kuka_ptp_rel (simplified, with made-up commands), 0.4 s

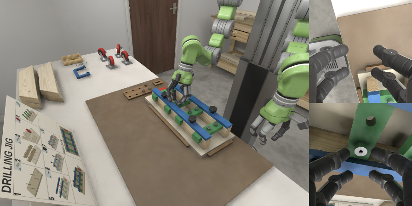R joints -22 10 23 90 133 128 48, 560 -8 974, 33 11 -94, -31 95 0, 27, tips 18 -21 147, 18 22 147, -18 20 146, -18 -19 146. L joints 24 -16 80 53 69 -158 -147, 456 363 1011, 0 0 -100, 98 -20 0, 33, tips 19 24 147, 18 -25 147, -18 -24 147, -18 24 147. Torso joints 779. Base. Camera 997 521 1481, -40 -68 -61, -85 52 -1

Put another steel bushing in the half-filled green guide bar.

R: PTP_REL {A1 6.65, A2 -0.94, A3 6.12, A4 0.10, A5 -3.74, A6 9.30, A7 -12.35}
R: GRIP(27.1)
L: PTP_REL {A1 -0.07, A2 -0.03, A3 0.07, A4 -0.03, A5 0.00, A6 -0.02, A7 0.08}
